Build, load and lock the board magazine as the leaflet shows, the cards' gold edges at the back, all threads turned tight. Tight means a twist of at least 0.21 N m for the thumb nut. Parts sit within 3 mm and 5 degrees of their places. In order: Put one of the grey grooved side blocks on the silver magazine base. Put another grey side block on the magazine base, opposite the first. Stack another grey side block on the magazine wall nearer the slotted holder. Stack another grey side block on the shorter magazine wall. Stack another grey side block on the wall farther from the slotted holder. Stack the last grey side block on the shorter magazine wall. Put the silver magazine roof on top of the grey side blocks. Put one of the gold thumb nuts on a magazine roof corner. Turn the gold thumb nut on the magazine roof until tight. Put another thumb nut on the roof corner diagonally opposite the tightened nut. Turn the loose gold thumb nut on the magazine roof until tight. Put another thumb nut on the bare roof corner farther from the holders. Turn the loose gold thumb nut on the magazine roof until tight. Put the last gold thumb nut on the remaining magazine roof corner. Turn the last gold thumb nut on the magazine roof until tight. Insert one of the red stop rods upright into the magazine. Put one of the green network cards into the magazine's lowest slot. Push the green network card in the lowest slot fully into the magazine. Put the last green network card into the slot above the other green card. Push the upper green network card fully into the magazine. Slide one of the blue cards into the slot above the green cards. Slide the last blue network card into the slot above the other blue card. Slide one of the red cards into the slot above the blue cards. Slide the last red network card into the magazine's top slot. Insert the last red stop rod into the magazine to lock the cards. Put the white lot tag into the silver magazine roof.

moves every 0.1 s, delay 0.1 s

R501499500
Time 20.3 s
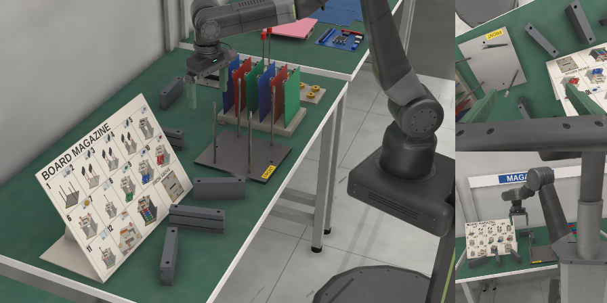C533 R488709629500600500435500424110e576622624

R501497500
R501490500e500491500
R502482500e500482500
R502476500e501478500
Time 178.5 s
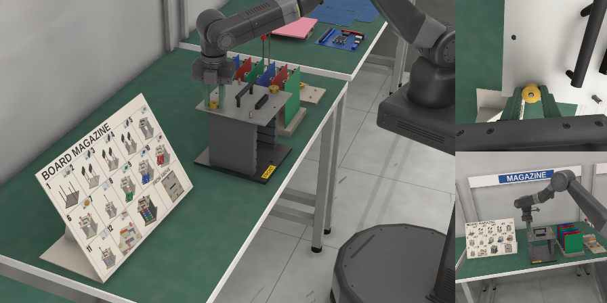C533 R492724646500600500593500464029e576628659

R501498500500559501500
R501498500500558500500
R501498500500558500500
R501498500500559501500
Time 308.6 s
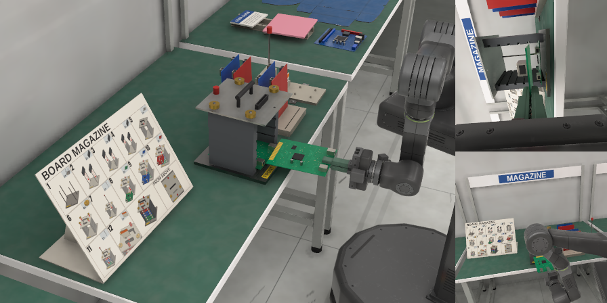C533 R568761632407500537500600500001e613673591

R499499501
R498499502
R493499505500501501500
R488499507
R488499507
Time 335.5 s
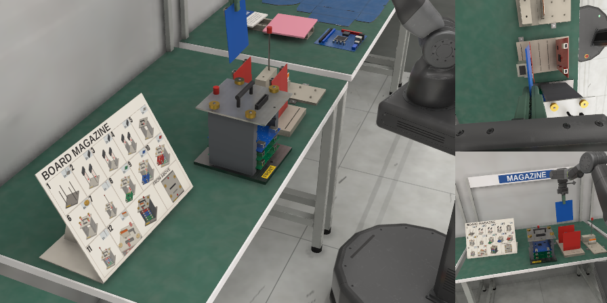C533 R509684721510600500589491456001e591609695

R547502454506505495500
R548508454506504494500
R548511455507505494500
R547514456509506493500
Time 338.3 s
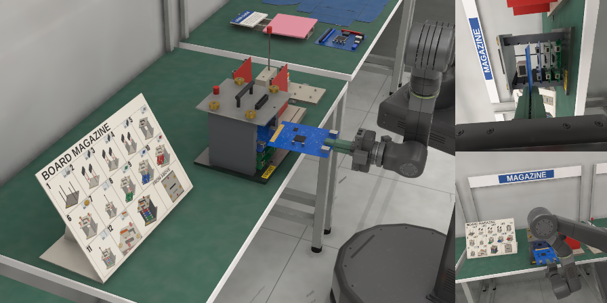C533 R568745632407500537500600500001e616657596

hold
hold
R498499503
hold
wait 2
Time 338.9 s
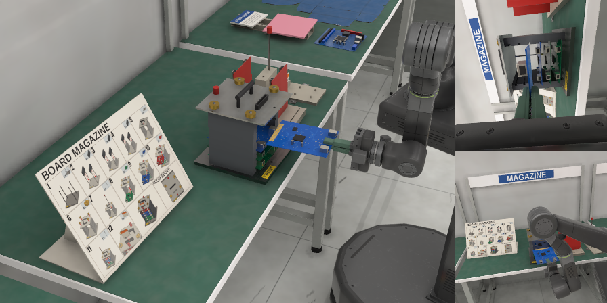C533 R567745632407500538500600500001e615656596

R493500505
R488500507500500501500
R488500507
R492499506
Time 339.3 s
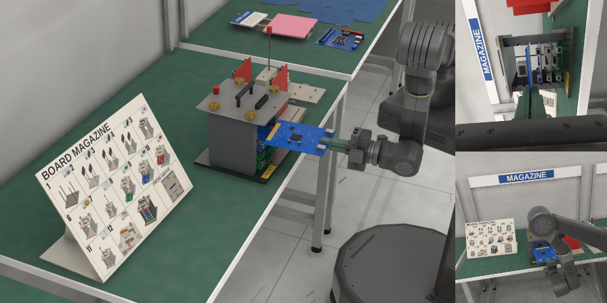C533 R564745634407500538500600500001e611657598

R495499507
R497499508
R495500507
R492500505500501500500
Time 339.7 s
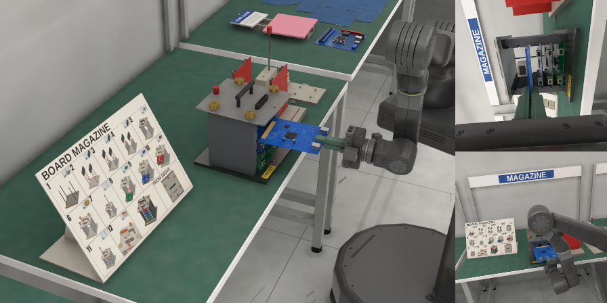C533 R562745636407500537500600500001e606657600

R490499501500505500500
R489499497500507500500
R493499498500505500500
hold
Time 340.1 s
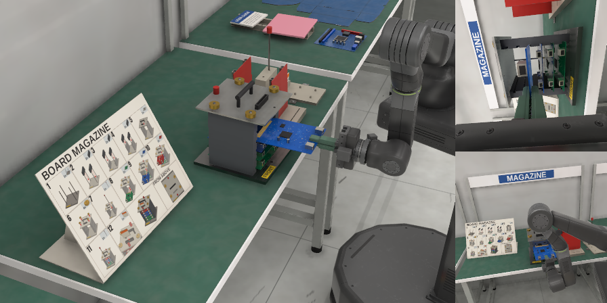C533 R558745636409500542500600500001e603656602

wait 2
R500500501
hold
R500500501500500501500
hold
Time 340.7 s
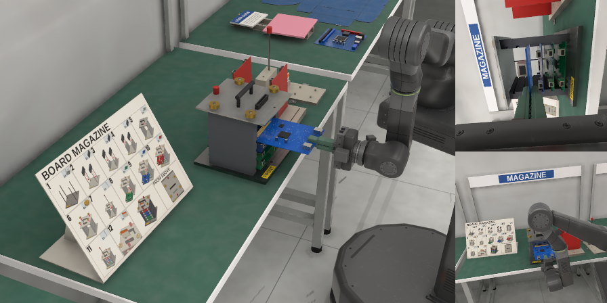C533 R557746636410500543500600500001e603656602

R501500501
hold
hold
R491499504500501500500
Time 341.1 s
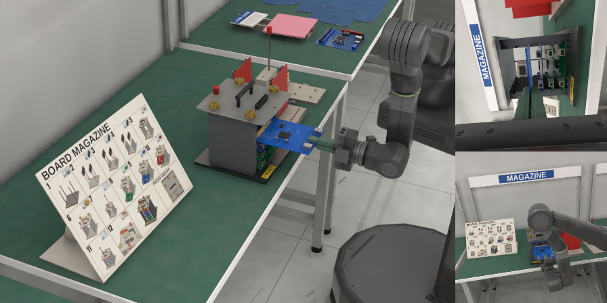C533 R557746636410500543500600500001e603656602

R481499508
R472500514
R465500518
R460499521
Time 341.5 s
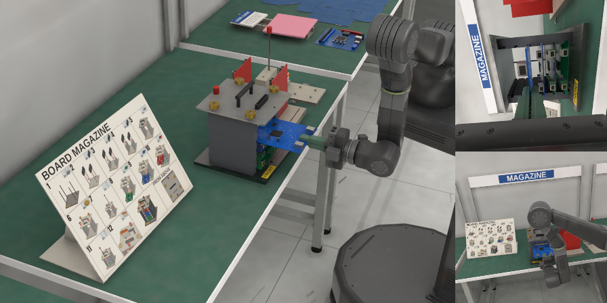C533 R550746639410500544500600500001e595656608

R459499522
R465499519
R474499515
R483499510
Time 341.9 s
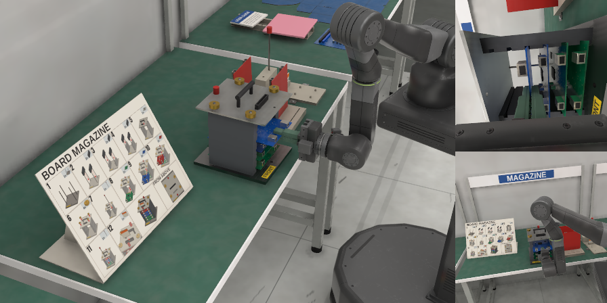C533 R532746648410500544500600500001e578656624

R488499507500500500512
hold
R499499501
hold
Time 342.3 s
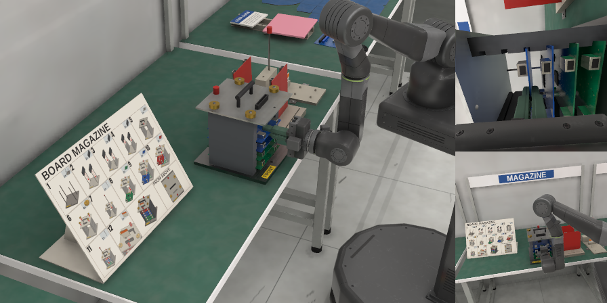C533 R526746651410500544500600500012e574655630

hold
R501500501
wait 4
R501499500
hold
hold
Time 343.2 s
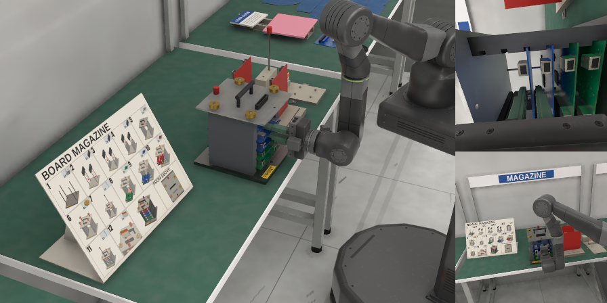C533 R527746650410500544500600500013e574655630

hold
R510499496
R520499492
R526497492501503499500
R528494498504507498513
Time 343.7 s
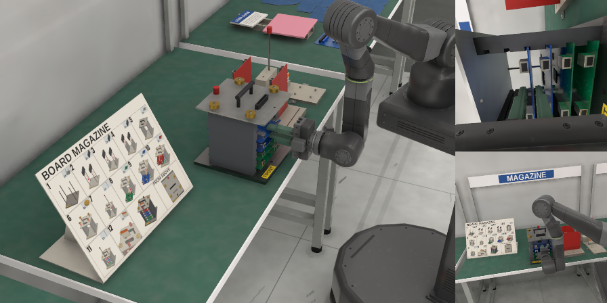C533 R531746648410500544500600500013e577655626

R533487510509517493500
R539480523513526487500
R543476533512532480500
R543474538509535475500
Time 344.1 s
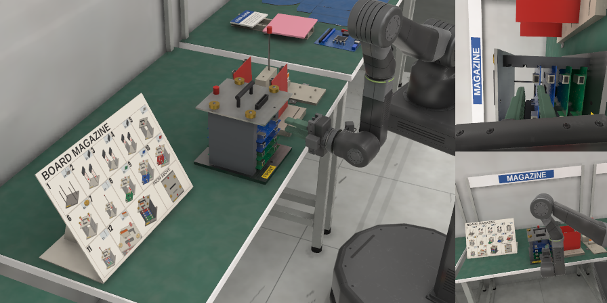C533 R545740652423502564512599511027e590649616

R539475541503536470500
R533477543497536466500
R523481544487532463500
R512485543479528464500
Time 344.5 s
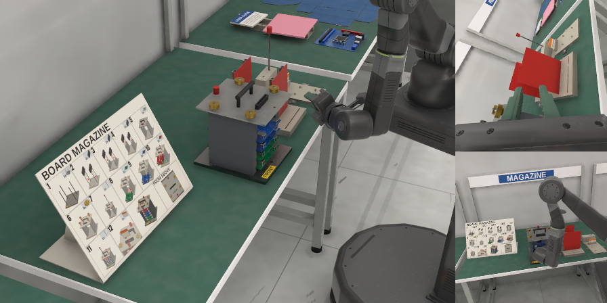C533 R562729670471521593558582499026e599629625

R501489541472522468500
R492492537466515474500
R485494535463508481500
R479495533461503488500
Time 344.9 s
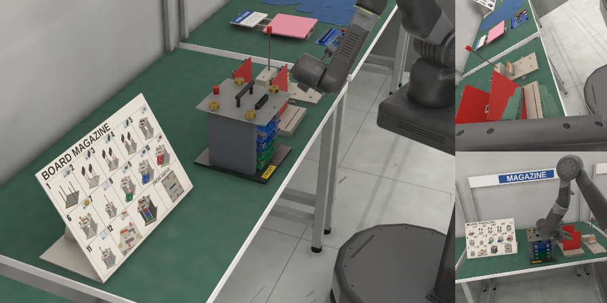C533 R563725687521560577580535451026e597612654

R474496532460498496500
R471497531461494503500
R470497530465491510500
R471498528469489514500
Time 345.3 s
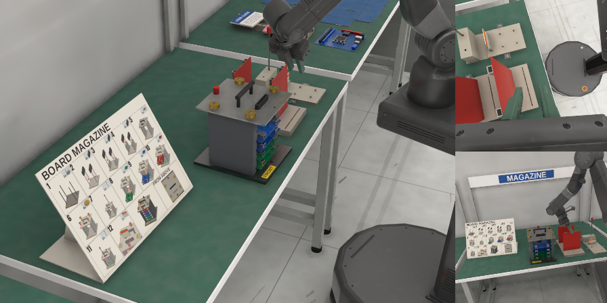C533 R552723701528591530582494444026e600604679

R478500522478490514500
R486502514487493511500
R494501506494496506500
hold
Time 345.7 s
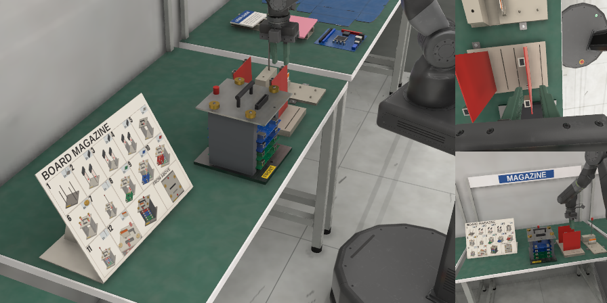C533 R541724711507600499591493458026e602602692

hold
hold
R501500500
hold
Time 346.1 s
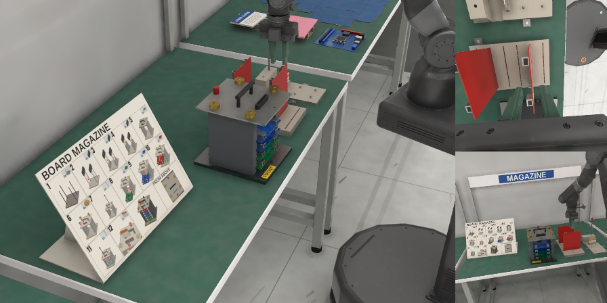C533 R541724712506600497591494459026e602602692

hold
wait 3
R503499499
hold
hold
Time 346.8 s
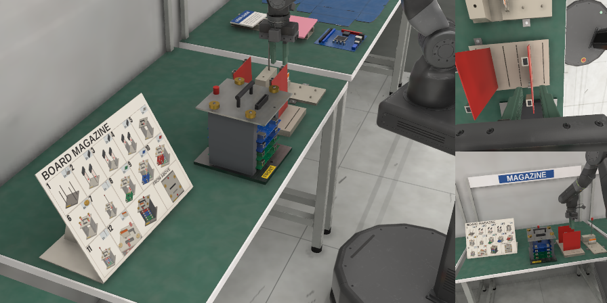C533 R541724711506600497591494459026e602602692

hold
R501508500
R502516500
R502522500
R503524500
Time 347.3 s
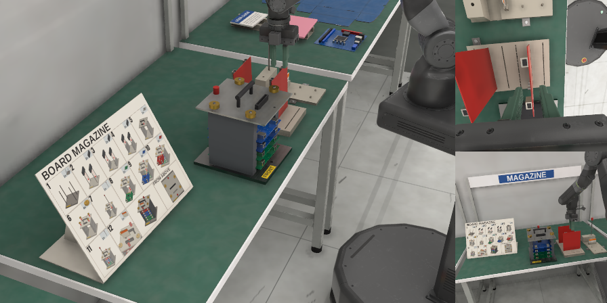C533 R541727711506600497591494459026e600603692

R503522499
R502517499
R502509500
hold
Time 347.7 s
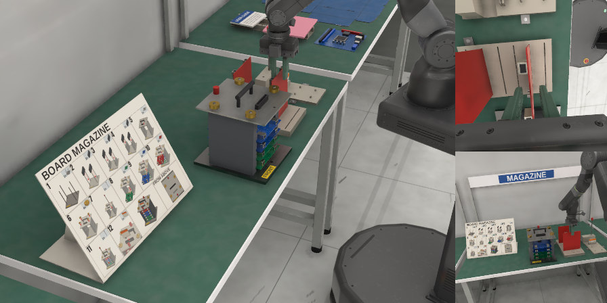C533 R542737711506600497591494459026e594607692

hold
R501499500500500500474
hold
hold
hold
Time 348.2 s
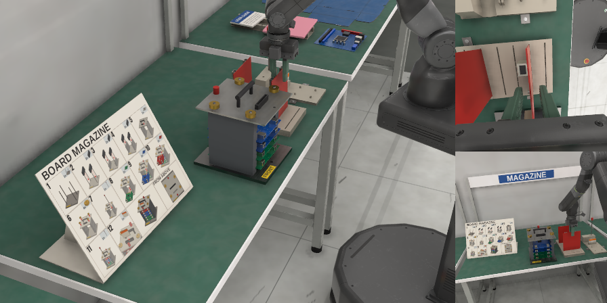C533 R542738711506600497591493459026e593607692

hold
hold
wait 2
R501490500
R501479500500500500500
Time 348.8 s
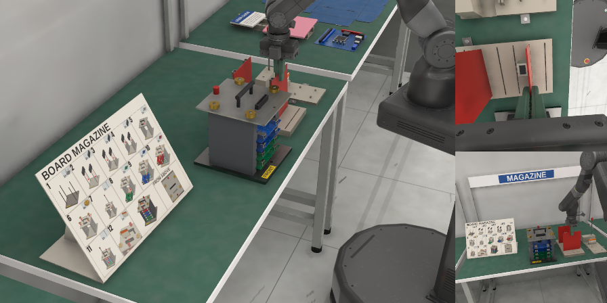C533 R542738711506600497591494459001e593607692

R504471497501501499500
R508470492504502496500
R517475482509503491500
R527484471514505487500
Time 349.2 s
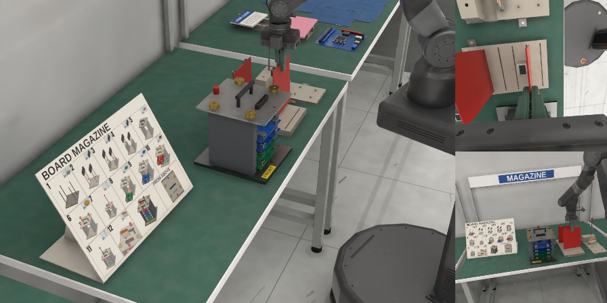C533 R543727709509600500590492458001e600603690

R534493464520506486500
R537499461525506488500
R536503461527505493500
R534505463528503497500
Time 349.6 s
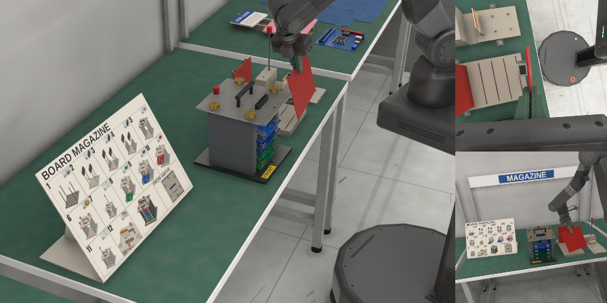C533 R557723694528592527584489447001e603602676

R532506464528501501500
R528507464529499506500
R525507465529496511500
R522507464528493515500
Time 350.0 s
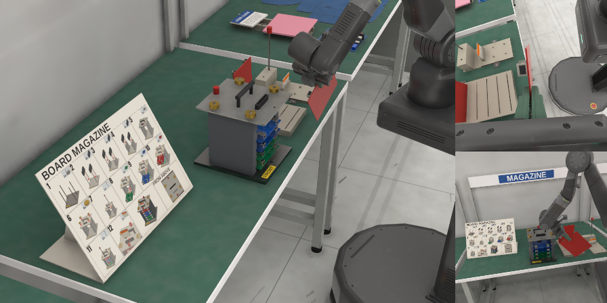C533 R570726678527572564583515447001e603607654

R519507464526490520500
R515508463524486525500
R512508461520481531500
R508509459515475534500
